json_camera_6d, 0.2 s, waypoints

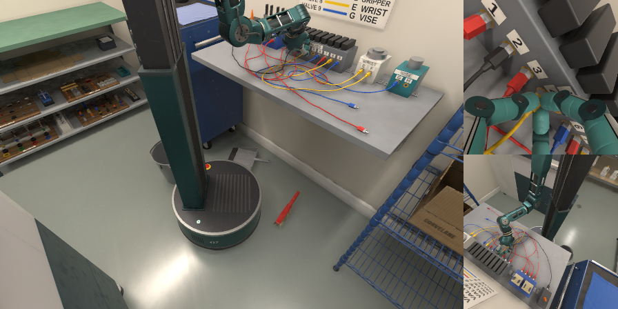R 335 -478 1074, 63 11 77, 77 7 -64, 5, tips 0 -11 149, 7 4 151, -12 7 151. Base. Camera 1391, -3 -69 -72
{"arm": {"position": [0.335, -0.478, 1.074], "rotation": [0.124, -0.992, 0.036, 0.767, 0.073, -0.637], "gripper": 0.005, "thumb": [0.000, -0.011, 0.149], "index": [0.007, 0.004, 0.151], "middle": [-0.012, 0.007, 0.151]}, "base": [0.000, 0.000, 0.000]}

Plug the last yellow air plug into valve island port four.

{"arm": {"position": [0.330, -0.479, 1.067], "rotation": [0.127, -0.991, 0.039, 0.768, 0.073, -0.636], "gripper": 0.005, "thumb": [0.000, -0.011, 0.149], "index": [0.007, 0.004, 0.151], "middle": [-0.012, 0.006, 0.150]}, "base": [0.000, 0.000, 0.000]}
